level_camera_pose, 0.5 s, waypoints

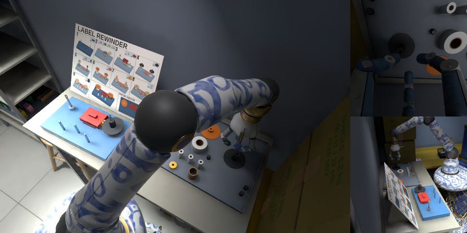R 235 638 385, -1 100 0, -54 -1 84, 34, tips 0 -25 147, 22 12 146, -21 13 147. Camera 756, 3 79 61, 100 -4 0
R559660346499600500446499584034t500500500i500500500m500500500

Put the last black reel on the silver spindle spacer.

R564672345500600500446500584034i500501501
